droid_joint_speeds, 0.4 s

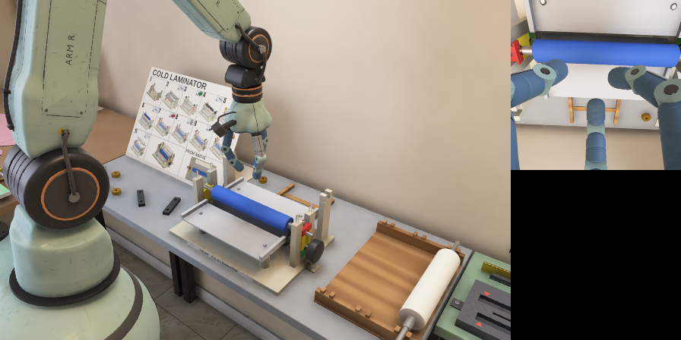R joints 9 3 125 0 43 -71, 348 -61 210, 0 -2 -100, 46 89 -2, 36, tips 0 -36 147, 18 11 147, -18 11 147. Torso joints 279. Base. Camera -254 -571 644, 67 55 -49, 63 -77 0

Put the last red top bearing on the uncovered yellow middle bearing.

[-0.77, -0.01, 0.13, -0.16, -0.10, 1.93, 0.75, 0.000, 0.000, 0.000, 0.000, 0.000, 0.000, 0.000, 0.000, 0.000, 0.000, 0.000, 0.000, 0.000]
